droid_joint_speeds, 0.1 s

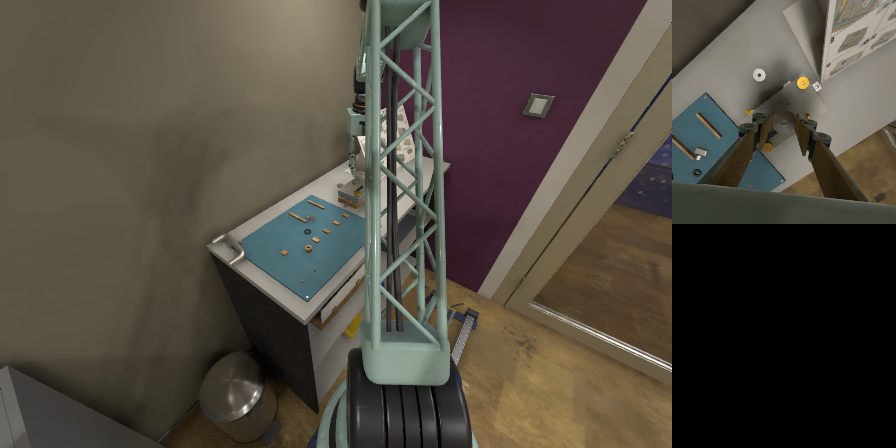R joints 54 39 86 0 54 -8, 531 -702 115, 1 -2 -100, -72 -70 1, 45. Torso joints 46. Head -53 39. Camera 31 141 618, 46 -62 -63, -80 -60 0

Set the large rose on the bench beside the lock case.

[0.04, -0.11, 0.05, 0.00, 0.06, -0.05, 0.80, 0.000, 0.00, 0.00]
